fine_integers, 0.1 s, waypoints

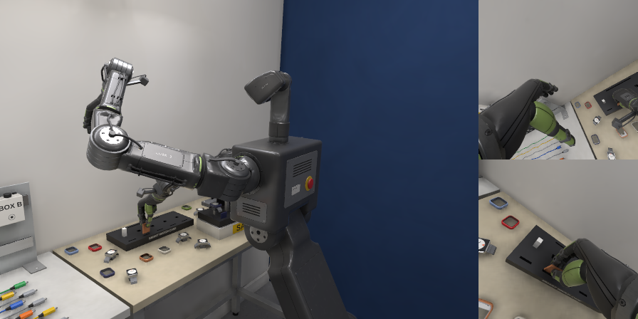R 532 121 77, 2 2 -100, 100 -5 2, 1, tips 16 39 124, 25 54 126, 6 55 125, -10 43 56, -22 42 51. L 498 291 462, 0 0 -100, -100 0 0, 96, tips 15 12 123, 21 -106 124, 4 -106 125, -13 -107 122, -28 -104 102. Base. Camera -532 947 657, 58 -78 -23, -80 -60 3
53150,12133,7695,-22762,-21645,-491,89,1559,3882,12395,2458,5436,12594,622,5506,12488,-1037,4303,5594,-2207,4191,5062,49817,29065,46172,22185,-22174,4,9600,1507,1200,12308,2109,-10564,12424,398,-10617,12530,-1253,-10692,12153,-2813,-10437,10222,0,0,0

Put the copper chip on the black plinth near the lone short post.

53152,12136,6876,-23048,-21119,-89,0,1611,4703,12133,2283,4859,12325,581,5024,12268,-1051,4329,5588,-2151,4150,5078,49824,29104,46165,22196,-22183,4,9600,1507,1200,12308,2109,-10564,12424,398,-10617,12531,-1253,-10691,12153,-2813,-10437,10222,-8,76,4
